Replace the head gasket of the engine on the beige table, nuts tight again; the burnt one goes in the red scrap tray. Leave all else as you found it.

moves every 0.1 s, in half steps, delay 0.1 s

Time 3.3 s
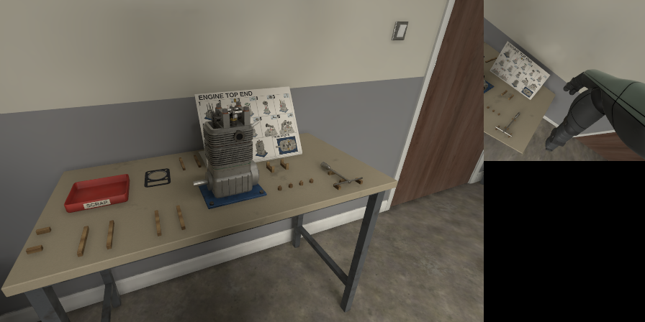C527 R611468445500600500459500591115t519487648i530623650m508625650r487549580e586462365

R422526527497496499500t500510500i500490500m500490500
R407530532497496499500t500510500i500490500m500490500
R402532530497496499500t500511500i500490500m500489500
R402532525497496499500t500511500i500489500m500489500
R401532519498494501500t500511500i500489500m500489500
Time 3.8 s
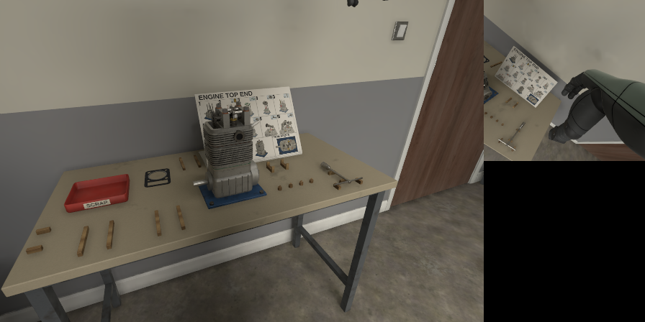C527 R587477453501600498456502590082t520505649i530604650m508607650r487549580e574469369

R402530515498494501500t500511500i500489500m500489500
R401530513498496501500t500510500i500489500m500489500
R399530509498496501500t500510500i500489500m500489500
R398530505498494501500t500509500i500489500m500489500
R398530501500494500500t500509500m500489500
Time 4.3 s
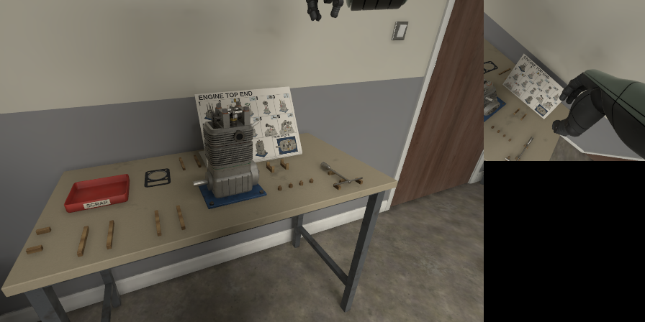C527 R559485457501600496451504587048t520521649i530586650m508590650r487549580e558478370

R400530496499496498500t500510500i500494500m500493500
R400528491497496499500t500510500i500496500m500495500
R399528488498494501500t500502499m500498499
R400528485500494500500t501512497i500492498m500491498r500500498
R400526480500494500500t500501500i501500500m500498500r500499500
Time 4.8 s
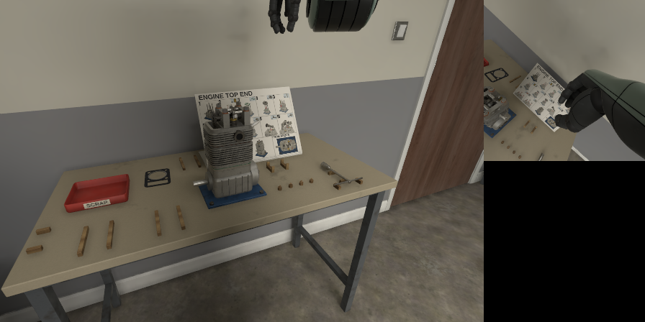C527 R530494455502600494447506585027t520532648i530578650m508579649r487549580e542486368

R410524478t500505499i500497499m500499499r500500499
R433520481500496500500t501513497i499495498m500495498r500501497
R457512486t500498501i500502501m500501501r500500501
Ri500504501
hold
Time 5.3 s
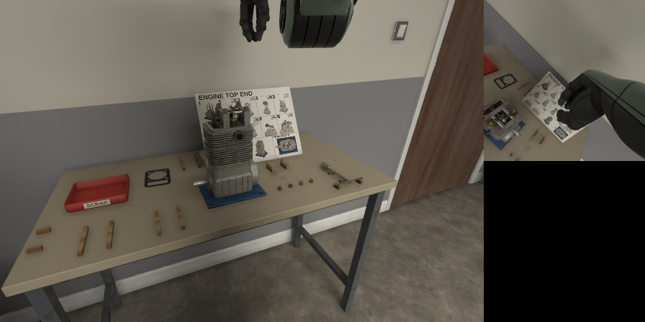C527 R511499450503600495444506583015t520541647i530574649m508575649r487548578e531492363

R503498501i500502500
hold
B500500499
B500500495
R500500500 B500500489
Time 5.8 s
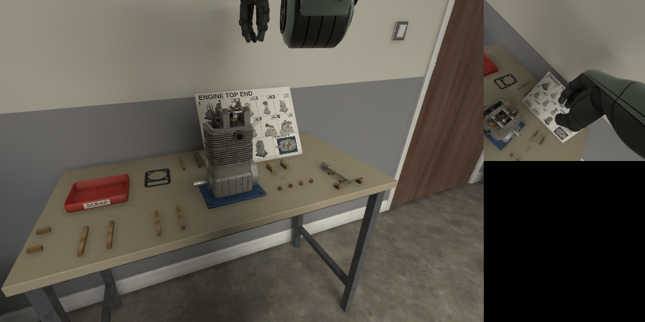C527 R512499450502600495444506583024t520535649i530578650m508577650r487548580e531492363

B500500482
B500500476
B500500471
R502500499 B500500466
R502500499 B500500461
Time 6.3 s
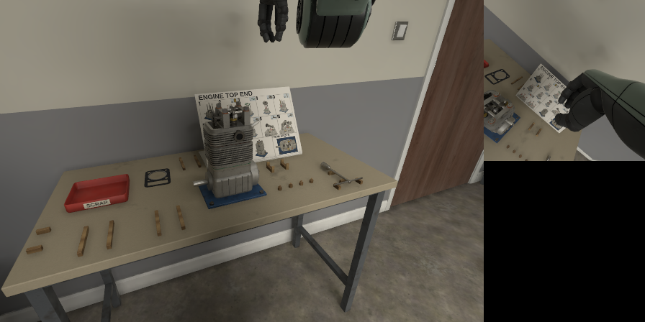C527 R527499452502600494452506587024t520535649i530578650m508577650r487548580e538492363

B500500456
B500500451
B500500447
R502500499 B500500443
B500500440
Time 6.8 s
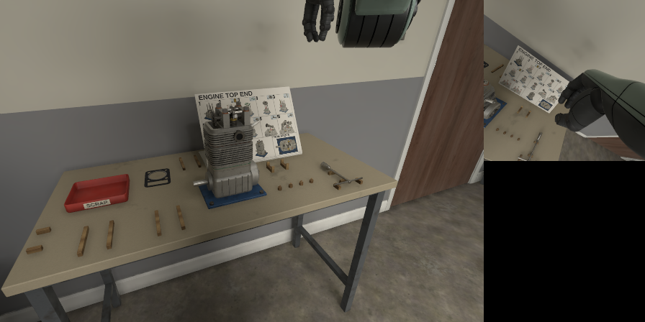C527 R557499451501600494467506594024t520535649i530578650m508577650r487548580e554492362

B500500438
B500500436
B500500434
B500500433
B500500432
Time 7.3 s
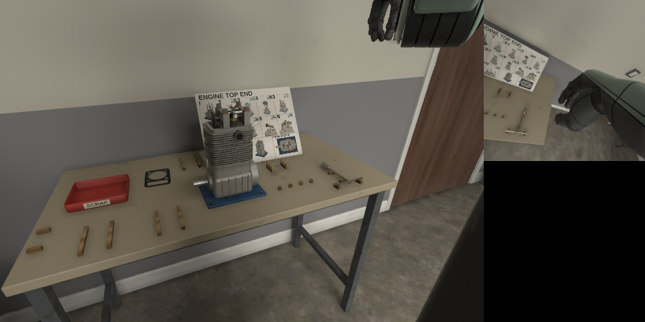C527 R604499439499600494493506600024t520535649i530578650m508577650r487548580e575492355

R500498500 B500500432
B500500433
B500500435
B500500436
B500500438
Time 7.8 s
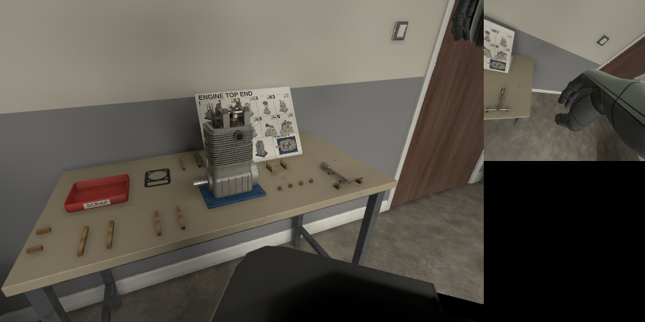C527 R645499417498600494519506598024t520535649i530578650m508577650r487548580e595492343

B500500441
B500500444
B500500447
B500500451
B500500456
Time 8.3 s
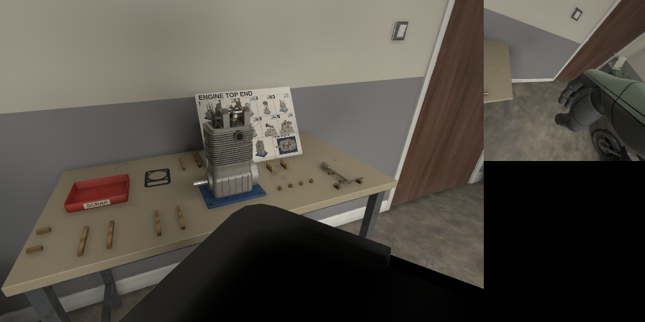C527 R674499390496600495540506591024t520535649i530578650m508577650r487548580e609492328

R498500501 B500500461
B500500466
B500500472
B500500478
R499500503 B500500483
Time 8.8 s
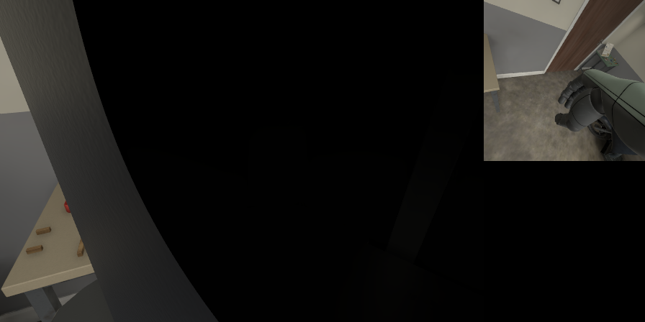C527 R688499370496600496552506585024t520535649i530578650m508577650r487548580e616492318

R497500503 B500500489
hold
B506500499
B518500500
B531500501
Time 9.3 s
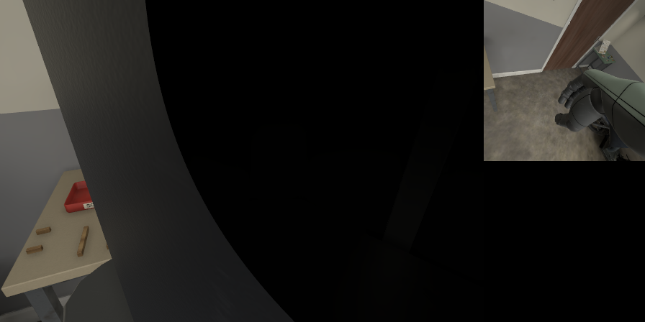C527 R691498367496600496555505584024t520535649i530578650m508577650r487548580e618492315

B541500501
B547500501
B548500501
B543500501
B534500500
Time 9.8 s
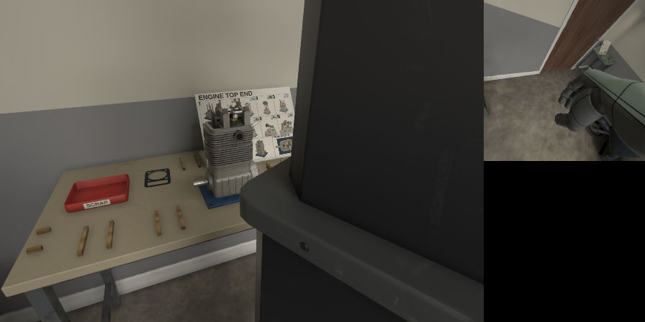C527 R709499386496600495554506584024t520535649i530578650m508577650r487548580e634492332

B522500500
B509500501
B501500505
B499500514
B500500524
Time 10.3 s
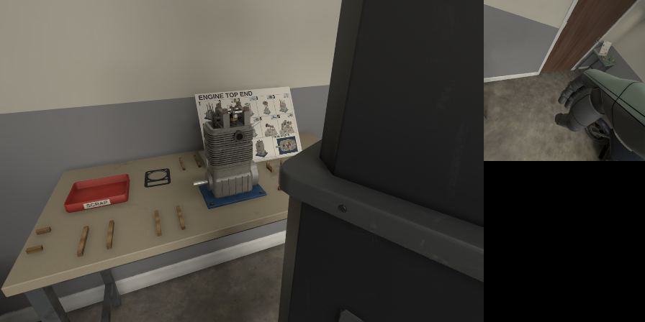C527 R713499393496600496554506584024t520535649i530578650m508577650r487548580e641492340

R501502506 B500500532
B500500540
B500500547
B500500553
R495496498 B499500557
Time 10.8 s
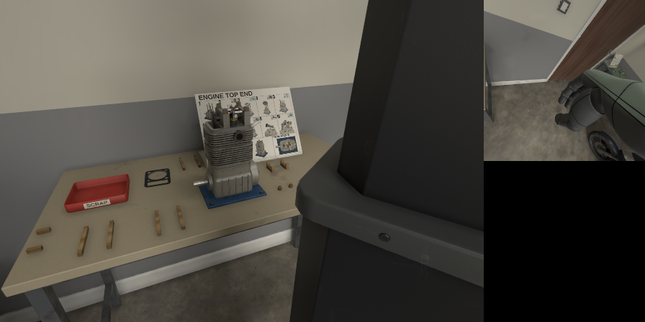C527 R699499412496600495542506590024t520535649i530578650m508577650r487548580e634492350

B499500560
B500500563
B501500564
B500500563
B500500561
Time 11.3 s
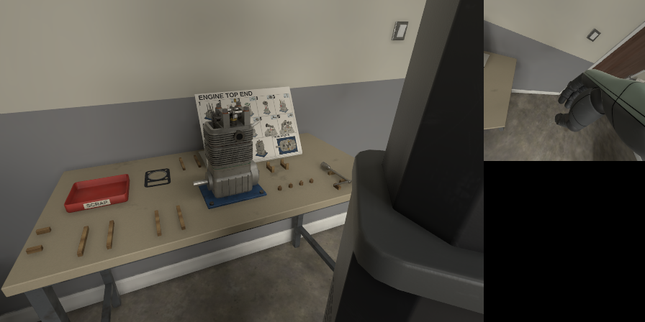C527 R664499444498600494517506598024t520535649i530578650m508577650r487548580e619492366

R499498498 B500500558
B500500553
B500500547
B500500541
R502500499 B500500533
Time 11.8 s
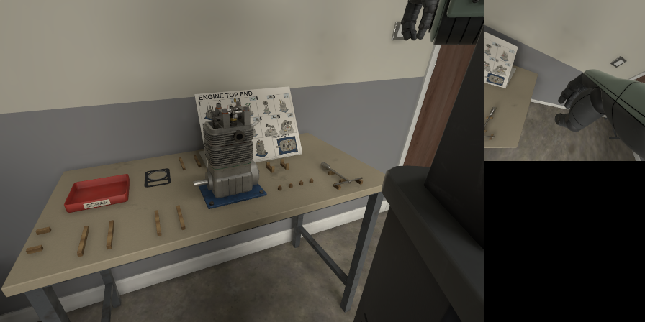C527 R632499462499600494497506600024t520535649i530578650m508577650r487548580e603492377

B500500524
B500500515
R504500498 B500500507
hold
hold
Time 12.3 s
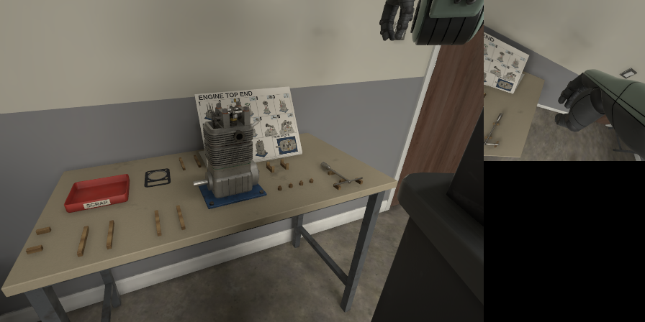C527 R621499466500600494490506599024t520535649i530578650m508577650r487548580e597492380

hold
hold
R476506504500498500500
R449512507
R422520510500496500500
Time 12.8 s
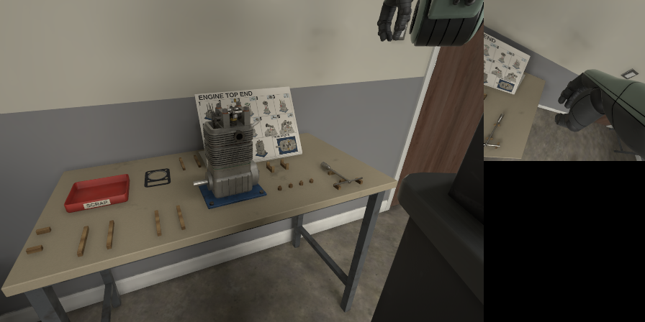C527 R619499466499600494489506599024t520535649i530578650m508577650r487548580e596493380

R400526511499494498500
R389526507499494498500
R389526501500494500500
R391524495501494502500
R391524491500494500500
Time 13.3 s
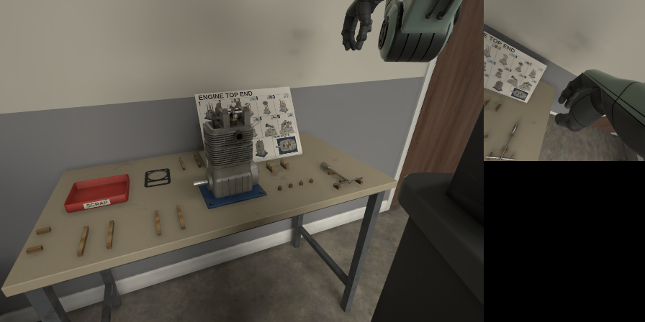C527 R590507468501600494484506599024t520535649i530578650m508577650r487548580e582499378

R393524486500492500500
R392524482501492502500
R394522477501494502500
R392520468502492499500
R394520463502492499500
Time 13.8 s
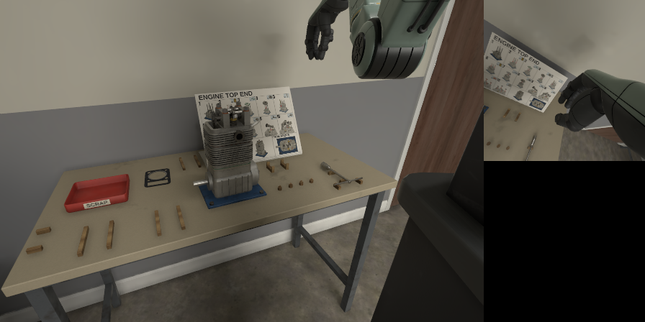C527 R559513463501600495478505597024t520535649i530578650m508577650r487548580e567506371

R397520460501492502500
R402518456501492502500
R404518450503492501500
R405516443503492503500
R409516437502492504500
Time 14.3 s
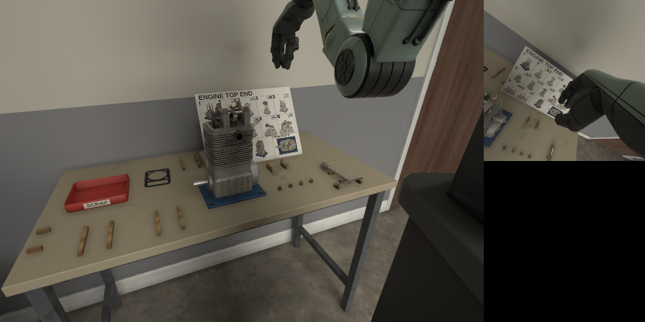C527 R531518450502600497471503596024t520535649i530578650m508577650r487548580e556512359

R412514434501492502500
R418512433503492501500
R436510443503492503500
R457506457
R480502478
